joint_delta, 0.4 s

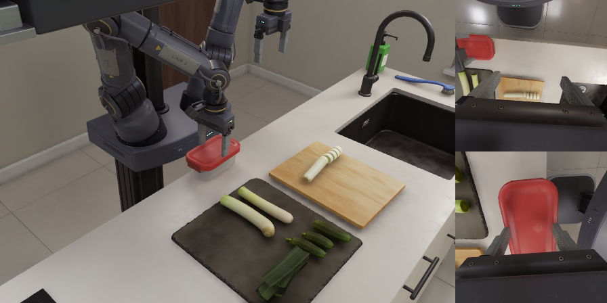R joints 2 22 32 120 -35 58 -40, 347 -106 81, 0 0 -100, -100 -4 0, 76. L joints -38 5 -6 92 -17 94 32, 347 137 299, 0 0 -100, 0 100 0, 110. Torso joints 528. Camera 1047 -877 784, -53 63 -57, 75 66 4

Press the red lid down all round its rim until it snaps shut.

R568447489513520497405500
